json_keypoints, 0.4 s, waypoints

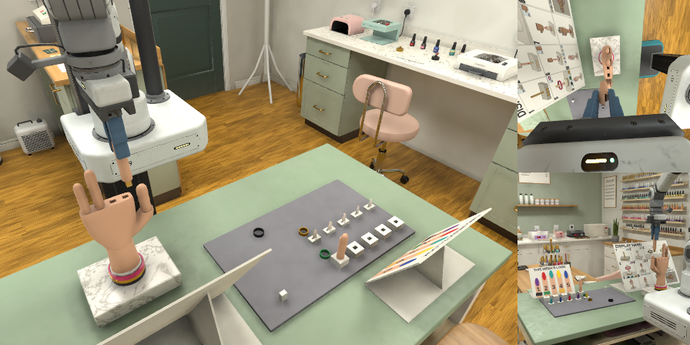R 460 -108 1186, 0 1 -100, -100 1 0, 17. Base. Camera 975 -214 1478, -66 48 -58, 59 81 0
{"arm": {"points": [460.6, -109.3, 1306.4, 478.8, -108.6, 1186.4, 442.1, -108.3, 1186.4]}, "base": [0.0, 0.0, 0.000]}

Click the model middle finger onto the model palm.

{"arm": {"points": [444.7, -137.6, 1283.5, 455.0, -138.2, 1163.6, 435.0, -138.0, 1163.5]}, "base": [0.0, 0.0, -0.001]}
